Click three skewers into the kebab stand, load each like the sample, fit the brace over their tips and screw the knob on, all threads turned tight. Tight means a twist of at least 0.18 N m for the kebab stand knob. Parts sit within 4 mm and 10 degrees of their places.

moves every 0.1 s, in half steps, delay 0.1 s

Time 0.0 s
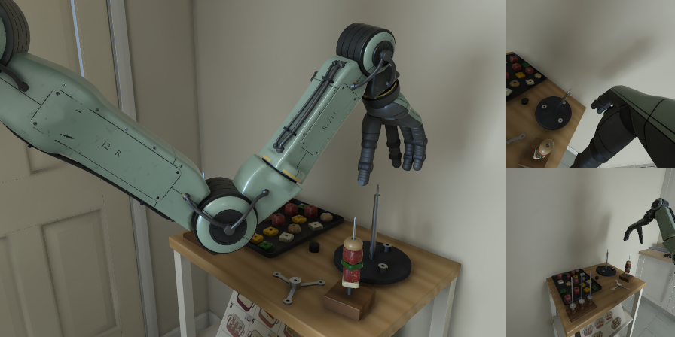C518 R560566442500600500573500569115t519487648i527625649m505626650r484626645e484570401

hold
Rm500498500
Ri497500500m500477498r500488501
Ri495500500m501448482r500451492
Ri493500499m502435455r502430465
Rm502453449r503440438
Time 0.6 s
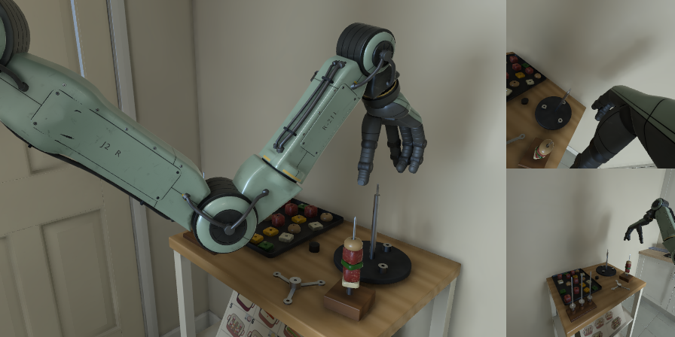C518 R560566442500600500573500569092t519487648i522623649m506573631r483577636e484570401

Rm502479464r504471444
Rm501495486
Rm500498492r500500491
Rm500500494r500500498
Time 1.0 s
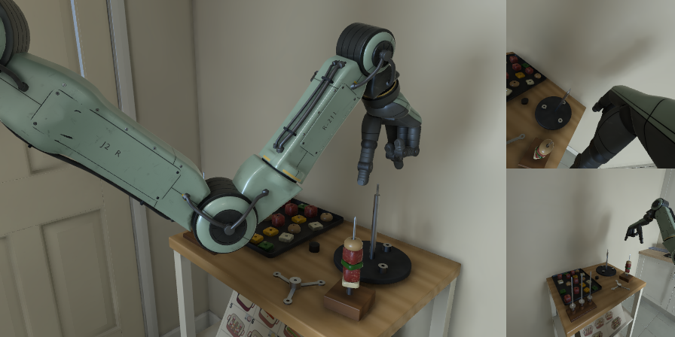C518 R560566442500600500573500569081t520487647i520621650m508552594r487548581e484570401

B503500500
B512500500
B524500500
B535500499
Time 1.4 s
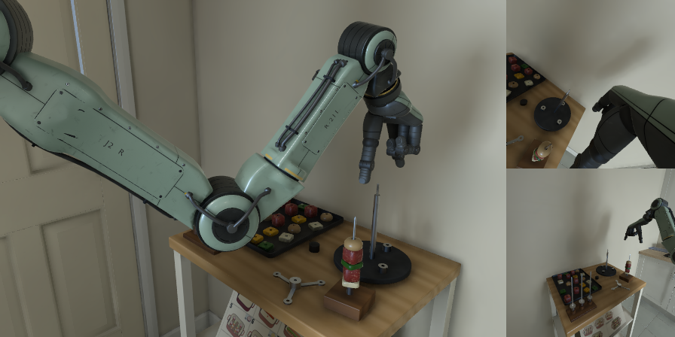C518 R563565445501600500573499569081t520487647i520621650m508553590r487548580e488570405

B543500499
B550500499
B554500500
B555500500
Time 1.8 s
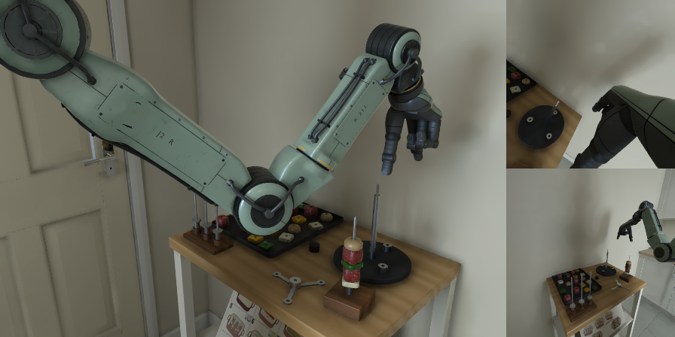C518 R580566460500600500573500568081t520487647i520621650m508553590r487548580e504570419

B554500499
B550500499
B543500499
B534500500
